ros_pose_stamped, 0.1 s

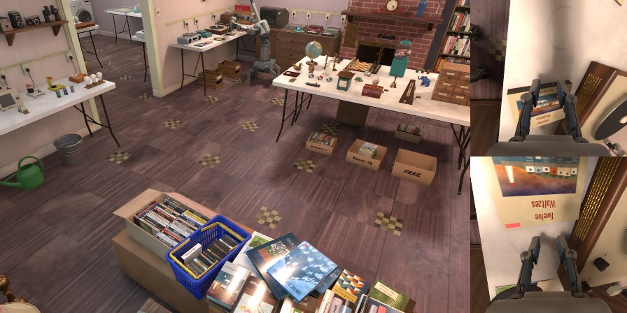R 595 -64 475, 28 2 -96, 96 8 28, 32. L 583 119 472, 34 3 -94, 93 8 34, 32. Base. Camera -1307 5059 1637, 28 -78 -56, -94 -34 0
right_pose: {position: {x: 0.5953, y: -0.0639, z: 0.4748}, orientation: {x: 0.671, y: 0.727, z: 0.103, w: 0.098}}
right_gripper: {position: 0.0319}
left_pose: {position: {x: 0.5831, y: 0.1190, z: 0.4725}, orientation: {x: 0.665, y: 0.726, z: 0.129, w: 0.119}}
left_gripper: {position: 0.0316}
base: {forward: 0.0000, left: 0.0000, turn_left: 0.000}

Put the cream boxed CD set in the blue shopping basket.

right_pose: {position: {x: 0.5956, y: -0.0633, z: 0.4721}, orientation: {x: 0.671, y: 0.727, z: 0.103, w: 0.098}}
left_pose: {position: {x: 0.5826, y: 0.1188, z: 0.4702}, orientation: {x: 0.665, y: 0.726, z: 0.129, w: 0.119}}
base: {forward: 0.0000, left: -0.0001, turn_left: 0.000}
